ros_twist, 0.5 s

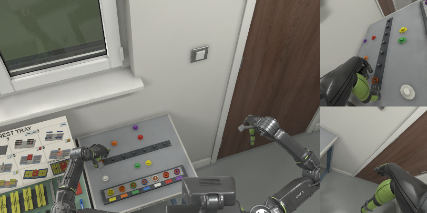R 452 -279 1039, 0 0 -100, 100 0 0, 96, tips 15 -12 123, 21 106 124, 4 106 125, -13 107 122, -28 104 102. L 476 418 830, -1 -1 -100, -80 60 0, 19, tips 17 -23 106, 17 -71 107, 6 -44 74, -10 -40 66, -21 -39 59. Base. Camera -444 207 2406, 62 -5 -78, -8 -100 0

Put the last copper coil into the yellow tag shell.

right_twist: {linear: {x: 0.000, y: 0.000, z: 0.000}, angular: {x: 0.00, y: 0.00, z: 0.00}}
right_gripper: {position: 0.096}
right_thumb: {thumb_x: 0.000, thumb_y: 0.000, thumb_z: 0.000}
right_index: {index_x: 0.000, index_y: 0.000, index_z: 0.000}
right_middle: {middle_x: 0.000, middle_y: 0.000, middle_z: 0.000}
right_ring: {ring_x: 0.000, ring_y: 0.000, ring_z: 0.000}
right_little: {little_x: 0.000, little_y: 0.000, little_z: 0.000}
left_twist: {linear: {x: 0.014, y: 0.010, z: -0.018}, angular: {x: 0.00, y: 0.00, z: 0.05}}
left_gripper: {position: 0.019}
left_thumb: {thumb_x: 0.000, thumb_y: 0.000, thumb_z: 0.000}
left_index: {index_x: 0.000, index_y: 0.000, index_z: 0.000}
left_middle: {middle_x: 0.000, middle_y: 0.000, middle_z: 0.000}
left_ring: {ring_x: 0.000, ring_y: 0.000, ring_z: 0.000}
left_little: {little_x: 0.000, little_y: 0.000, little_z: 0.000}
cmd_vel: {linear: {x: 0.000, y: 0.000}, angular: {z: 0.000}}
